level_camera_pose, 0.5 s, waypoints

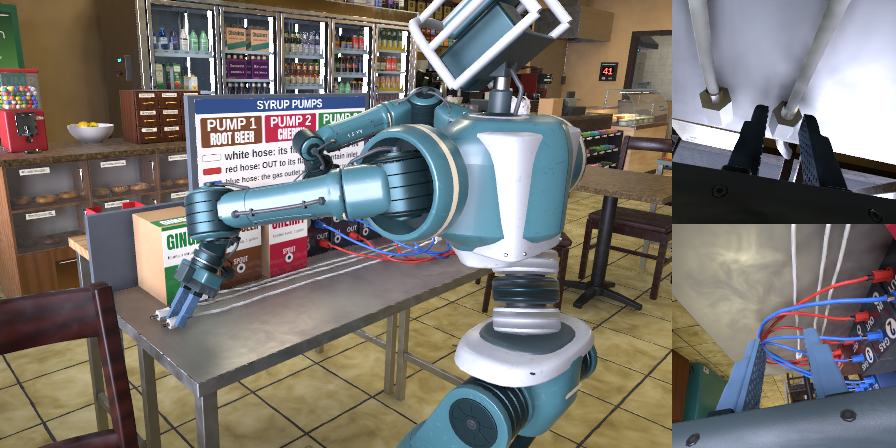R 17 326 1310, 37 82 43, -75 0 66, 33. L -333 508 1039, -42 82 -38, 69 1 -73, 27. Base. Camera 1326, 0 27 96, 100 -2 0
R504582578537582543425500566033 L417627510458582462569501427027 B500500500

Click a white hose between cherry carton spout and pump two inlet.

R504582578537582543425500566059 L417627510458582462568502427002
